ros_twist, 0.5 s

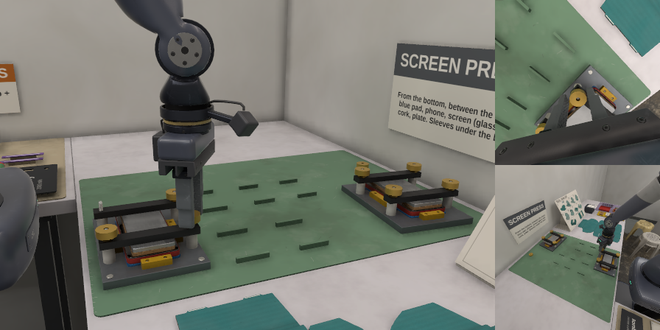R 381 -83 65, 0 0 -100, -52 -85 0, 34. Base. Camera 236 -635 320, 37 88 -31, 92 -38 1

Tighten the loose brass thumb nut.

twist: {linear: {x: 0.000, y: 0.000, z: -0.002}, angular: {x: 0.00, y: 0.00, z: 2.20}}
gripper: {position: 0.034}
cmd_vel: {linear: {x: 0.000, y: 0.000}, angular: {z: 0.000}}
